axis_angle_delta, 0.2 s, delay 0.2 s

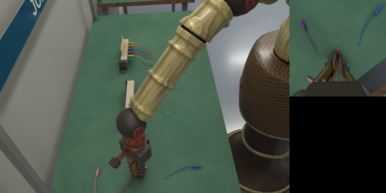R 525 527 19, 1 0 -100, -88 48 -1, 8. Base. Camera 336 948 879, 22 -65 -73, -97 -25 -7

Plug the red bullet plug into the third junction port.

position: 0.1 -0.3 1.4; rotation: 0.98 0.19 -0.02 0.1; gripper: 0.0
base: 0.0 0.0 0.0
